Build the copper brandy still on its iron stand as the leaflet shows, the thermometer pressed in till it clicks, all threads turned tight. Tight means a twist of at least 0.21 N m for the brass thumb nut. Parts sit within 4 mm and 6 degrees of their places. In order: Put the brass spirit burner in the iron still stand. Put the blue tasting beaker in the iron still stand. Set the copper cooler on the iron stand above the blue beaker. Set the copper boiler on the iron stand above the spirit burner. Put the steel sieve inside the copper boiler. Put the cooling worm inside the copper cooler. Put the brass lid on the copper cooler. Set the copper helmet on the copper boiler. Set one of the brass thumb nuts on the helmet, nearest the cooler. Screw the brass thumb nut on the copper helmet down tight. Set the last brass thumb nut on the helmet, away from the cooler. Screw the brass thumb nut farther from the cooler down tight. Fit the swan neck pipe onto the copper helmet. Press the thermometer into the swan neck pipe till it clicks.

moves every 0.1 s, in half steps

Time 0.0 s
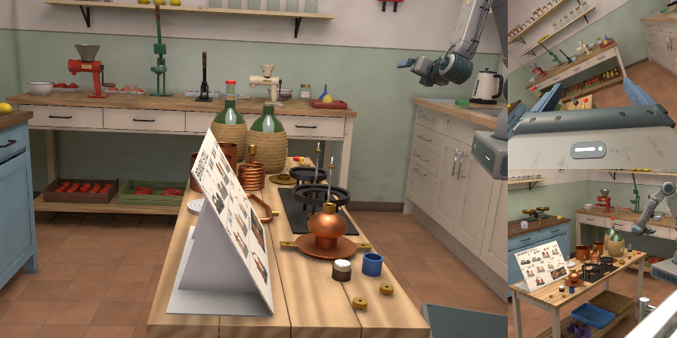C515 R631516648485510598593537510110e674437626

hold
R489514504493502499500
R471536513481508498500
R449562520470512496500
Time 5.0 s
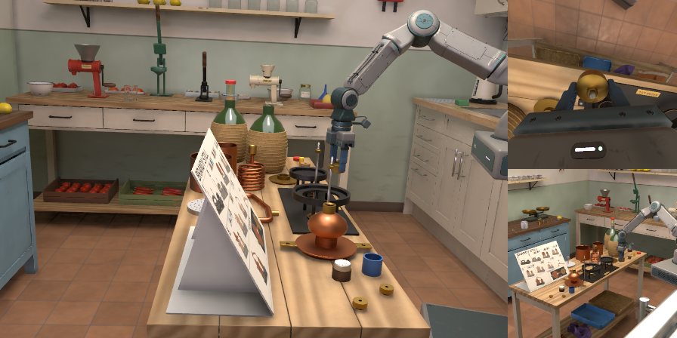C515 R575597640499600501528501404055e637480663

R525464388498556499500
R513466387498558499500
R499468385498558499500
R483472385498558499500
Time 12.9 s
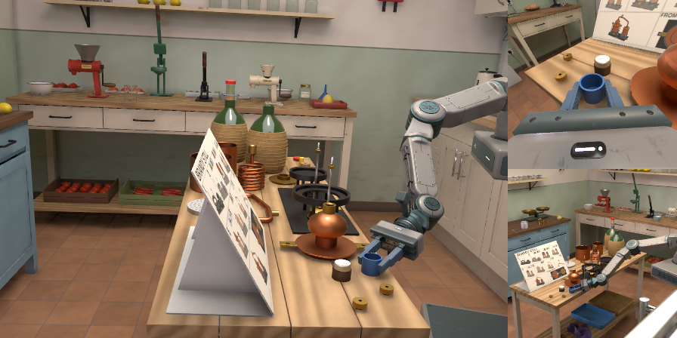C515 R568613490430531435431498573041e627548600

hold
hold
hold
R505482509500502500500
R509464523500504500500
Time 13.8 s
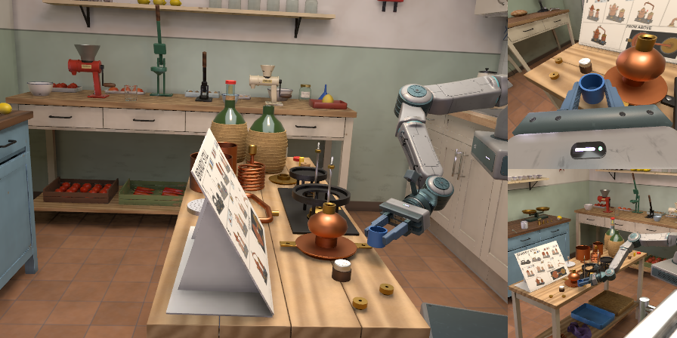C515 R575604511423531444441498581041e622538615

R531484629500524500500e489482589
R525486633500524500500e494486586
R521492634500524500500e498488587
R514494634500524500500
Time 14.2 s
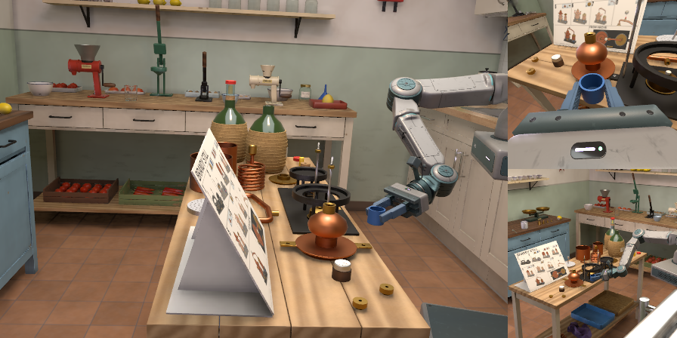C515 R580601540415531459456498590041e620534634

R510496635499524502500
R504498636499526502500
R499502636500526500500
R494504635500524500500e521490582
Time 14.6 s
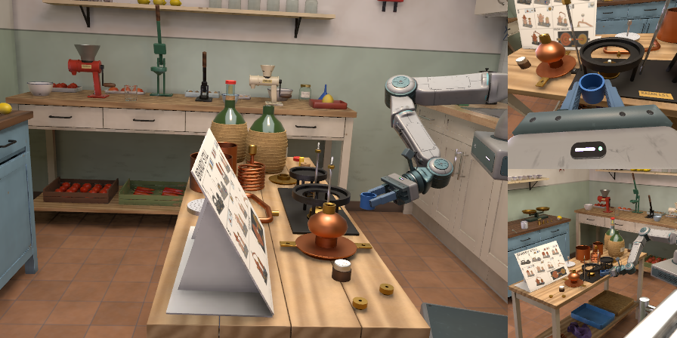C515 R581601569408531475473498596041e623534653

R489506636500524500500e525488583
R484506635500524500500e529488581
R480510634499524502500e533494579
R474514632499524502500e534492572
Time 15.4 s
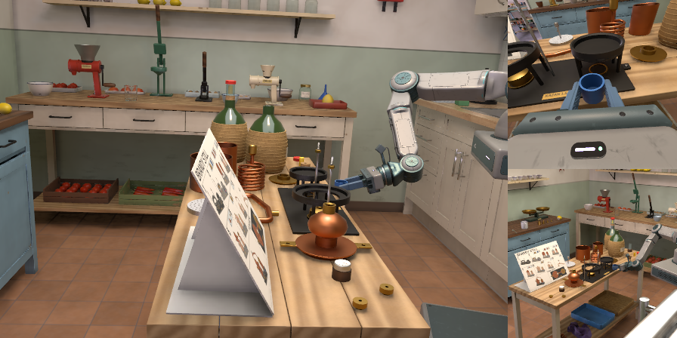C515 R572608621405531503503499600041e636531683

R491516526
R498506509500502500500
hold
hold
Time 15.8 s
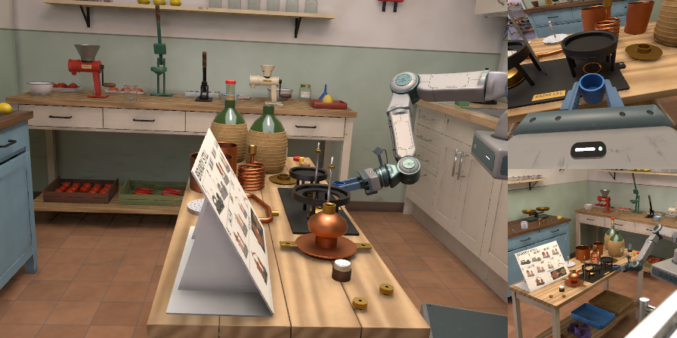C515 R571610623405531505505499600041e637532684

hold
hold
R477500499501500498500
R453502503503500497500
R437504505
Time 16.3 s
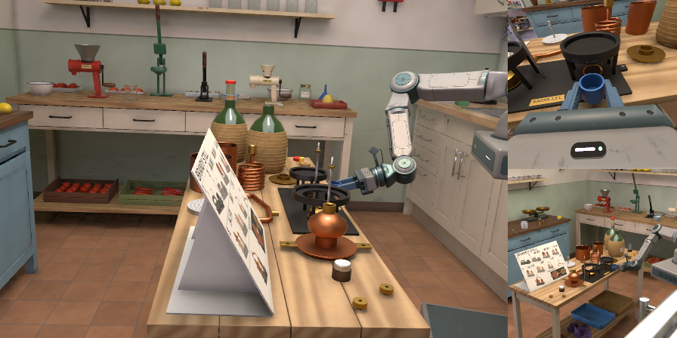C515 R566610623405532505505498600041e636532683

R431504505
R435502503e485496477
R442500501
R449498502
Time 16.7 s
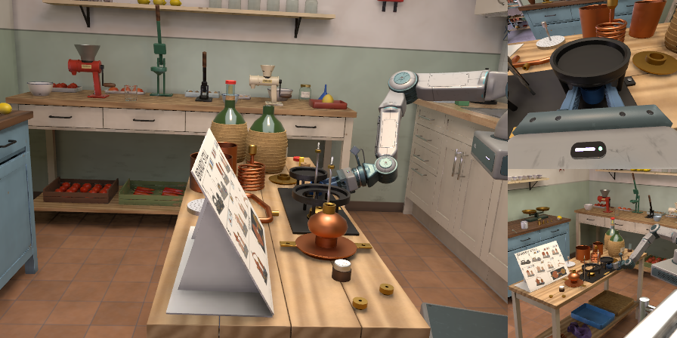C515 R552611624405532505505498600041e634531679

R456498503
R475502502
R494506501
R503506500
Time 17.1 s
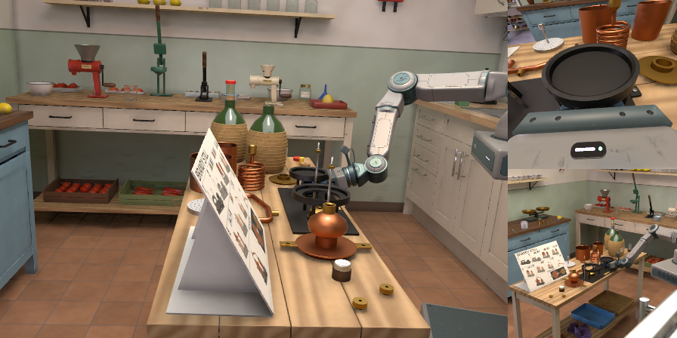C515 R546611625405532505505498600041e633532677

R502506501
R500504500
hold
hold
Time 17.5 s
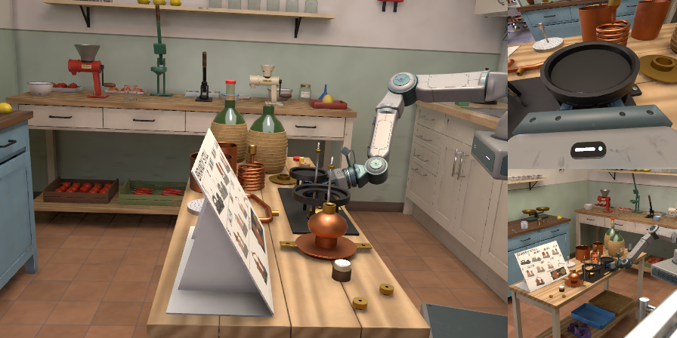C515 R546612625405531505505498600041e633532677

R500500500501500498510
R500500500501500498508
hold
hold
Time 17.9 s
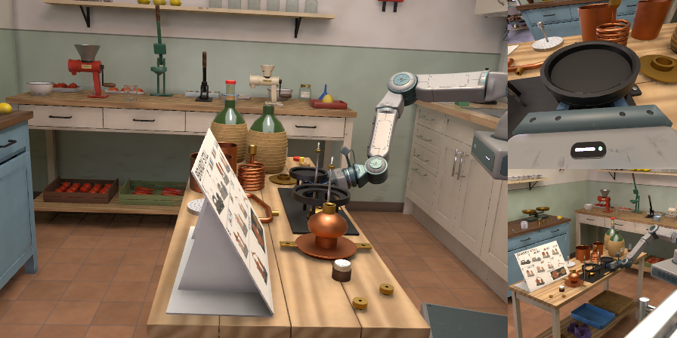C515 R546612625405532505505497600049e632532677

hold
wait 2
R527498499
R555496496
R581494497
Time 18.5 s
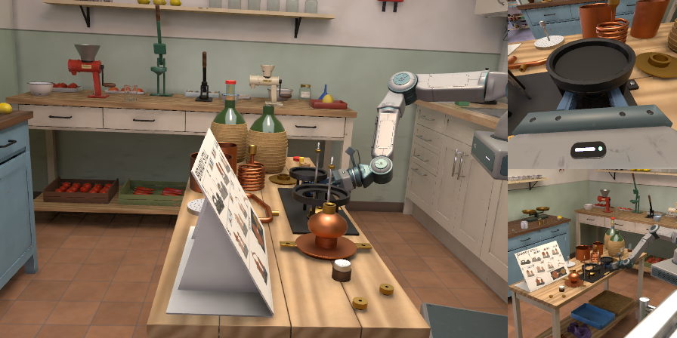C515 R552611624406532505505497600049e634532679

R591494497
R573490496e510494516
R545480499
R520452498
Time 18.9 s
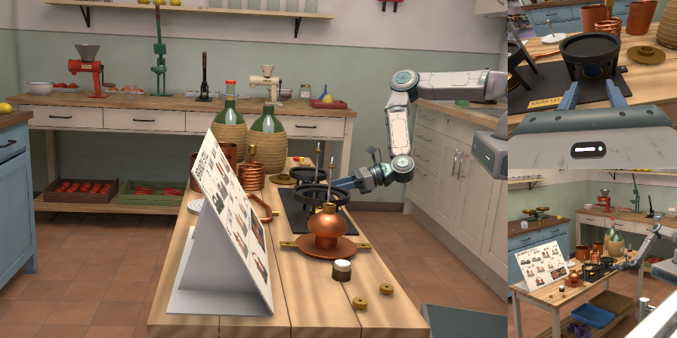C515 R567609623406532505505497600049e636530683

R506422499
R500396500
R498382499e515398510
R500378500
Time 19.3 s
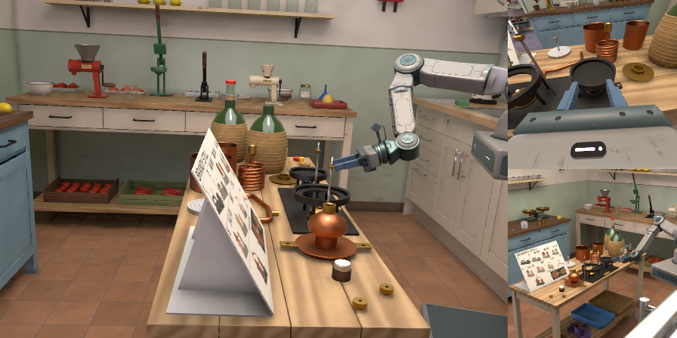C515 R568588623406532506505497600049e639513686

R500384500
R499408502
R498436499
R498466499
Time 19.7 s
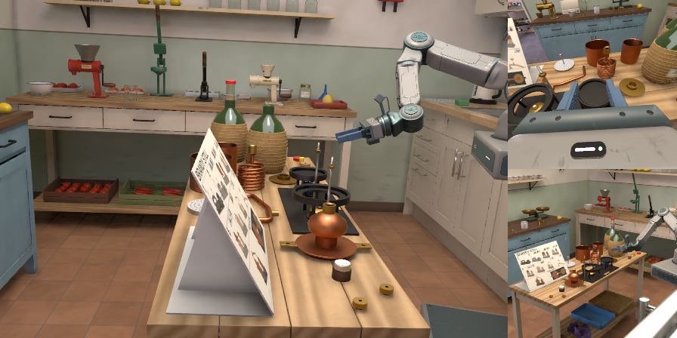C515 R568568623406532506505497600049e644496687

hold
hold
hold
hold
hold
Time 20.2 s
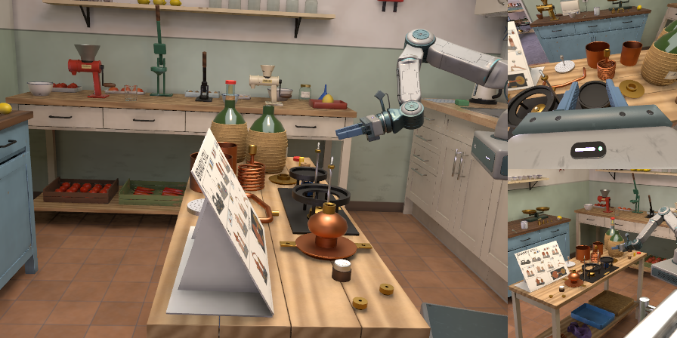C515 R568566623406532506505497600049e644495687

B506500502
B518500506
B531500512
B542501517
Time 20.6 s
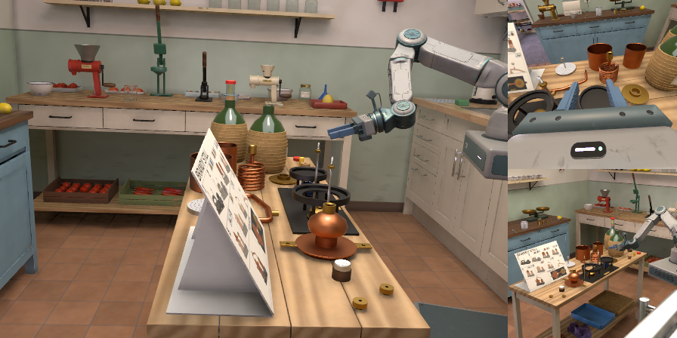C515 R559566622405532504503497600049e637495687

B551501520
B558501521
B562501521
B564501523
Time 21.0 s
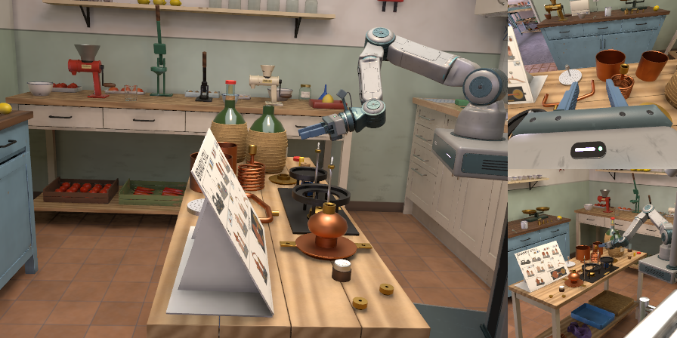C515 R535566616405532498496497600049e609495687

R501500498 B564501523
B560501522
B554501520
B546501517
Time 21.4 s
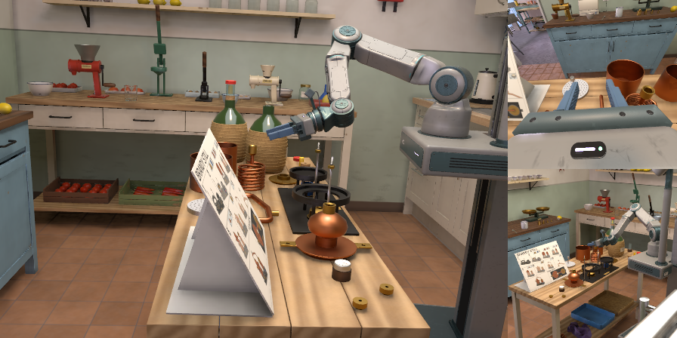C515 R511567609406532491490497599049e580495684

R502498501 B536501513
B524501508
B511500503
hold
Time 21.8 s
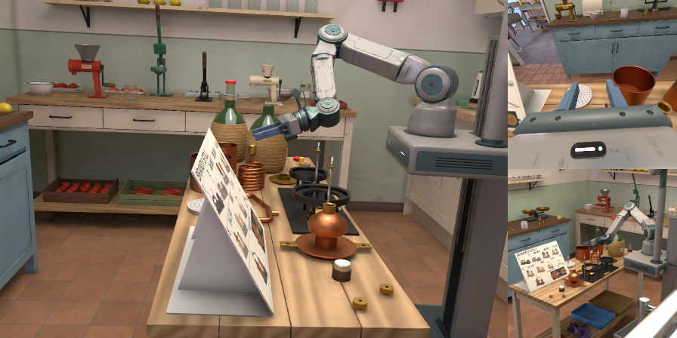C515 R503567606406532489488497599049e567495682

hold
hold
hold
hold
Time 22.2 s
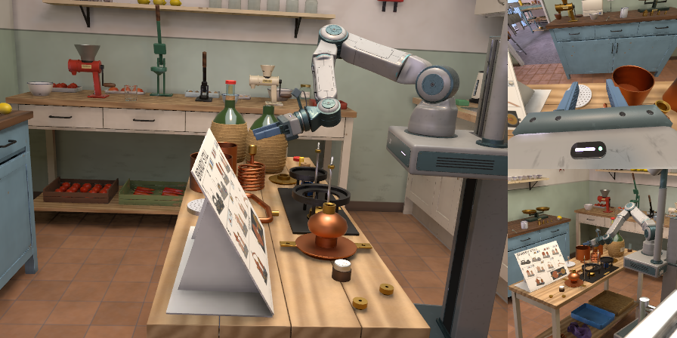C515 R503566606406532489488497599049e568495682

R489504522501506496500
R475508549500512490500
R462512577500518484500
R453516598500524482483
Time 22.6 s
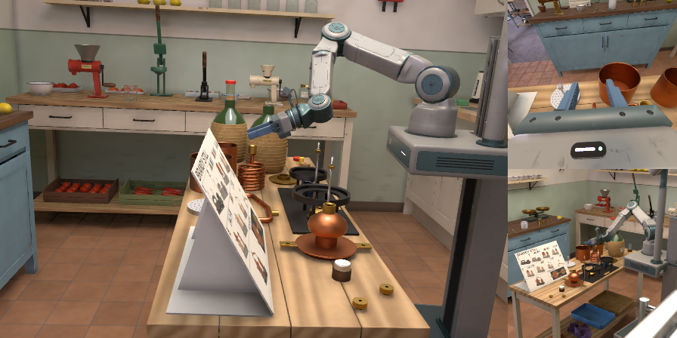C515 R497569619408540499498498600047e570493686

R448520607499528479500
R448522610499528479500
R448522610497528479500
R448522610497528479500
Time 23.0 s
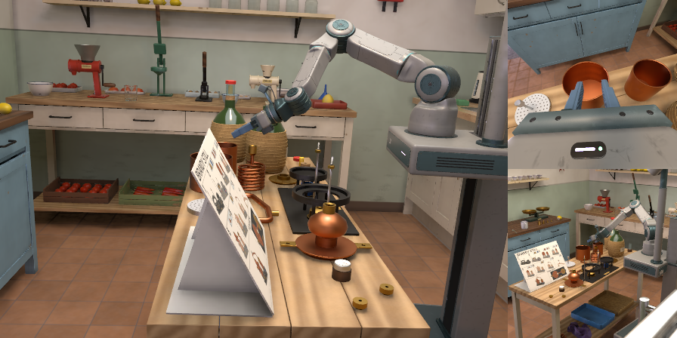C515 R486573643418554517519498598032e575490690

R449524609495528481500
R451528607494528479500
R453532604492526481500
R455532592493524484500
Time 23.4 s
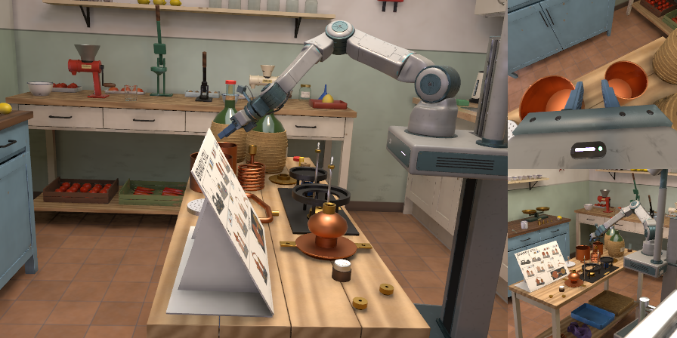C515 R475580666431566530538499592032e575491691

R468534570495518488500
R481530542496512492500
R492518519498506496500
hold
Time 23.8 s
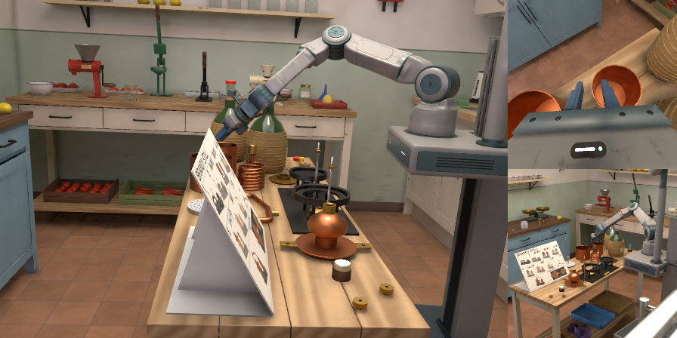C515 R471585674437571533545499589032e572496690

hold
hold
R493524502e493524502
R486548507e486544501
R485554509e486544499
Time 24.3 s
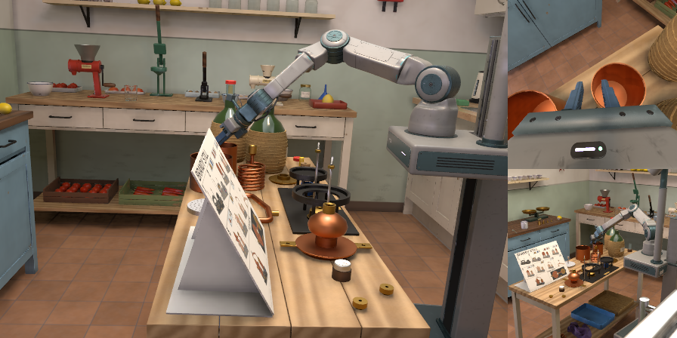C515 R470590674437571533545499589032e571500691

R486542507e488538498
R493524502e494520498
R497508500e497506497
hold
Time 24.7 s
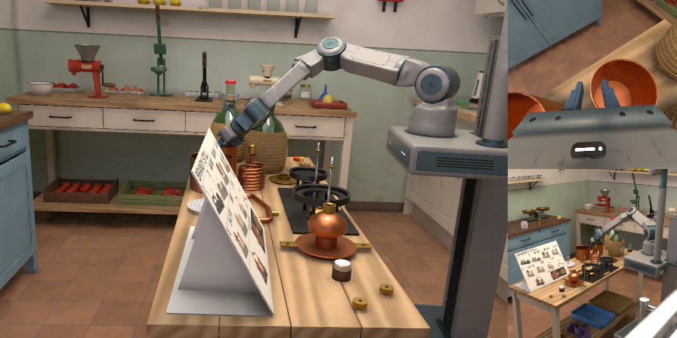C515 R468596675437570533545499589032e569505690

R500498500500500500468
R500500500
hold
hold
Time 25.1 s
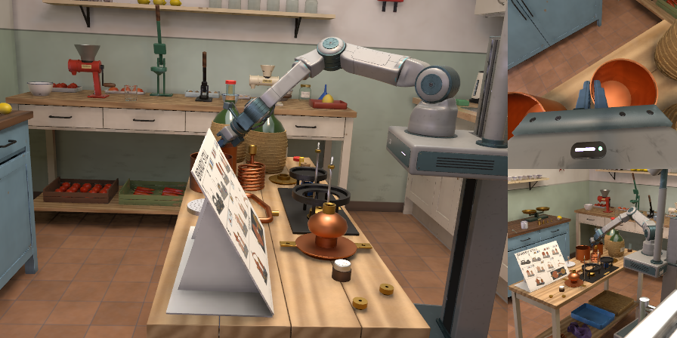C515 R468596675437570533545499589007e569505690

hold
hold
R501474498
R504442498
R508404494
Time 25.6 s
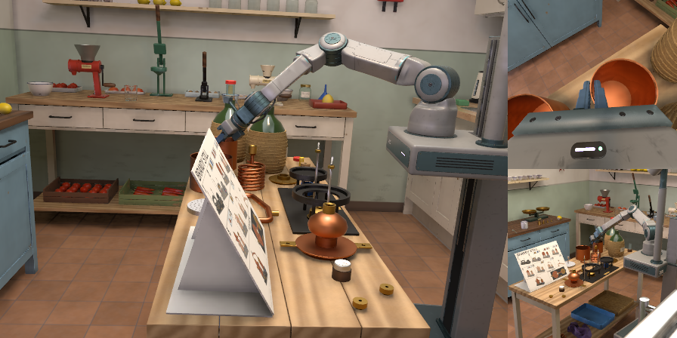C515 R468588675437571532545499589007e570501690

R520382485503502500500
R532378474503504500500e534412494
R545386462502504501500
R562402450500506500500
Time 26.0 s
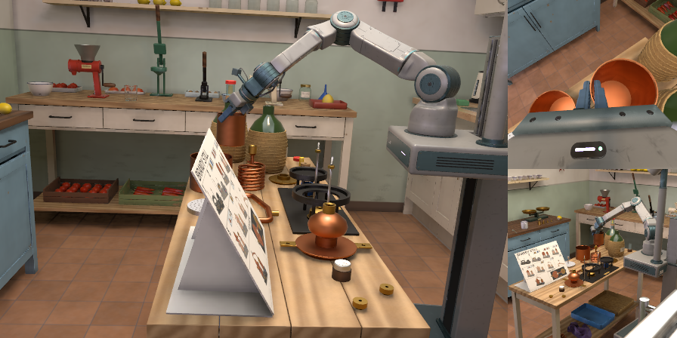C515 R476563668438570535548499588007e577483689

R577418439500508500500
R587440426502510501500
R592462423503510500500e522446467
R596480421501510498500e514458465
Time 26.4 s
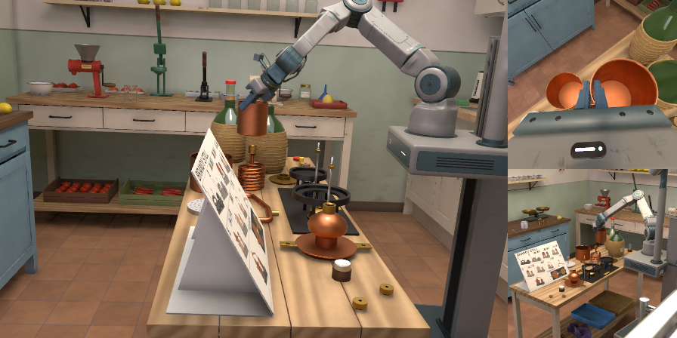C515 R495552653441570539554499584007e584468683

R600494419500510500500e505466460
R600508417502510501500e493476455
R599520418501512498500e481490451
R597530420501512498500e469502446
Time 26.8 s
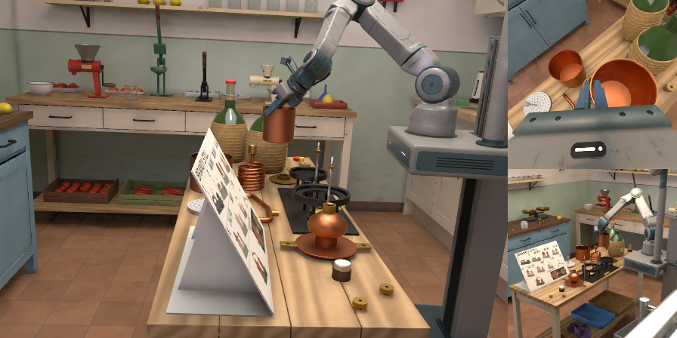C515 R516555635444570544561499579007e584462674

R595538423501510498500e460512441
R591548427500508500500e453524438
R583556434500508500500e447536435
R559554450501506498500e451540444
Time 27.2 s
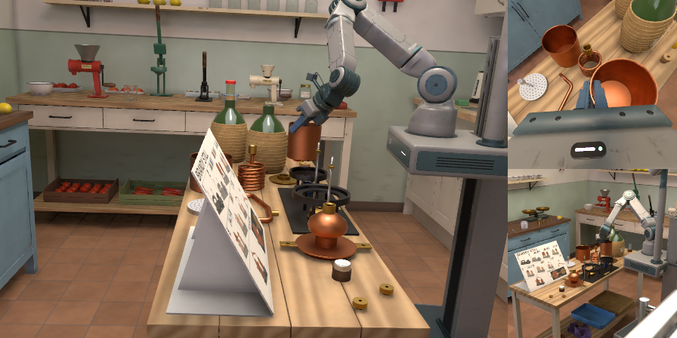C515 R535566620446570547566500575007e574467661

R535544470501504498500e462536461
R517524488
R507508498
R503498500
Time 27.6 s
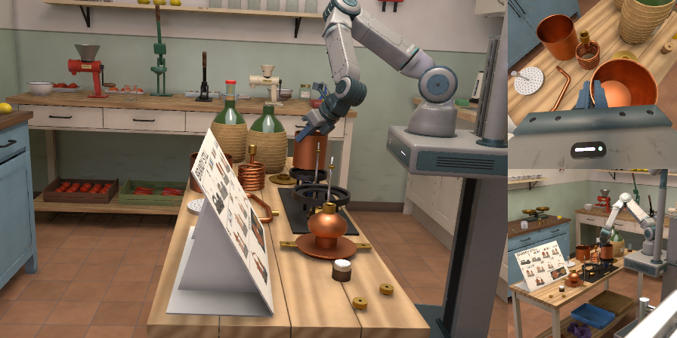C515 R538571618447570548567500575007e569472656

hold
hold
hold
R500512500503500500500
R500526500504500498500
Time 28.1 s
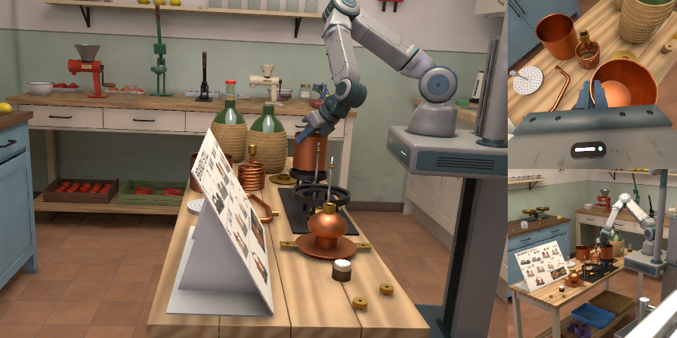C515 R538572618447570548567499575007e568473656

R500526500
R502520501
R502514501
R500510500
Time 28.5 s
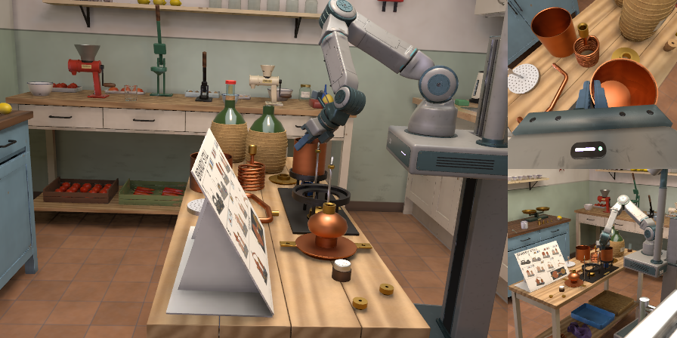C515 R537577618447570548567498575007e566476654

R501504498
hold
hold
hold
R502502501498500499515
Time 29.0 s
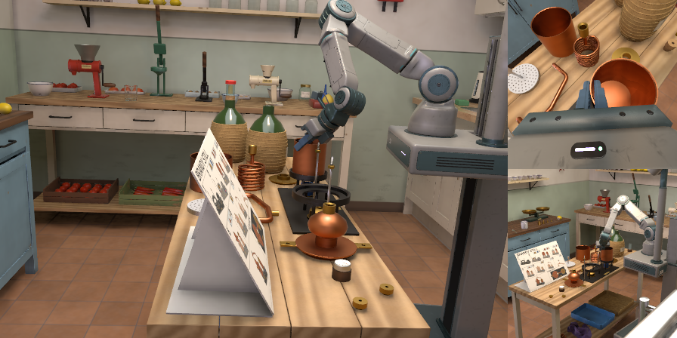C515 R537577618447570549567498575007e565477654

hold
hold
R500498500
hold
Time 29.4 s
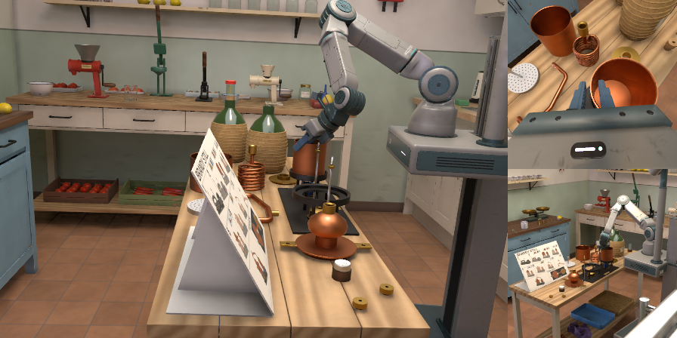C515 R538577618448570548567498575022e565477654

hold
hold
hold
R499478502
R495456503e523470516
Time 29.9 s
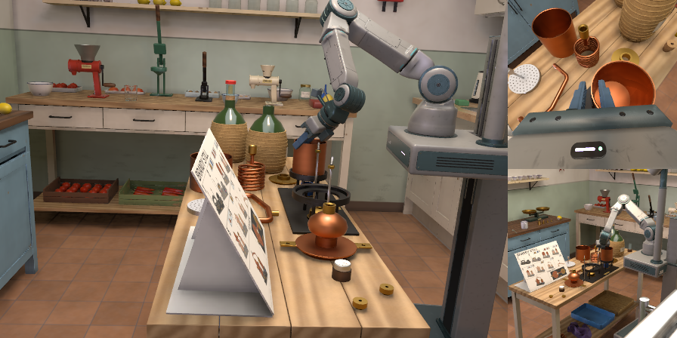C515 R537574618448570548566498575022e567475655

R480452512500496500500
R461462522498490499500
R432476535497484497500
R411488548497480497510e526494563
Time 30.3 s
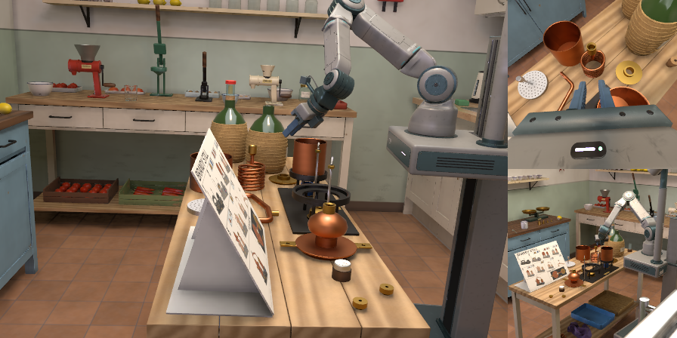C515 R526567624445572543560498580022e573469663

R396502557497476497500e521508566
R392512559498474496500e515520564
R392520559498474496500
R393528560495474496500
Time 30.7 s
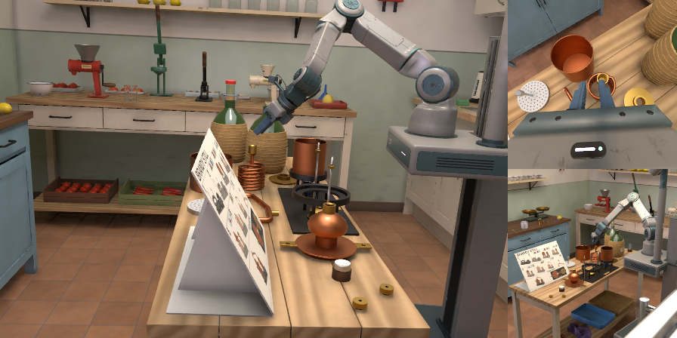C515 R503570637441574531544498590031e576472676

R393534560495474496500
R396538557498476496500
R400544552498476496500e483558530
R408548549497478497500e480566527
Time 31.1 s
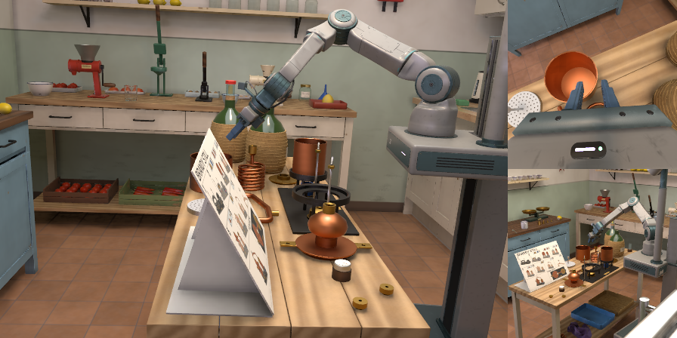C515 R481578649439577519527498596032e574482683

R431546539498484499500
R457540524498488499500
R481524508
hold
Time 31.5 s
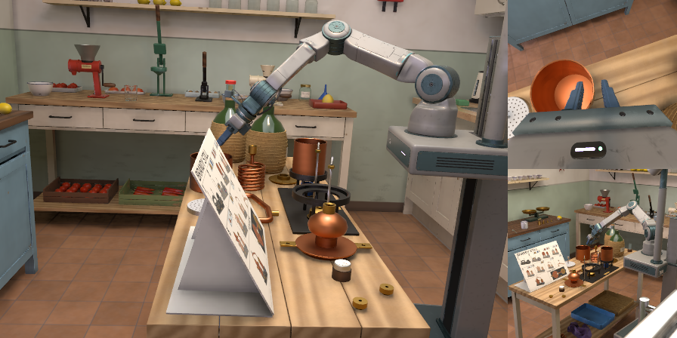C515 R473585653439578514520499598032e571491686

R500500500
hold
R500504500
R496520499
R490536500
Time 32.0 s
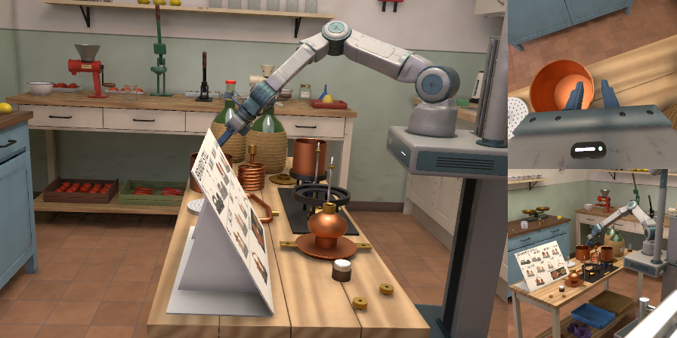C515 R473586653438578514520499598032e570493685

R486546501
R486546501
R489540501
R490532502
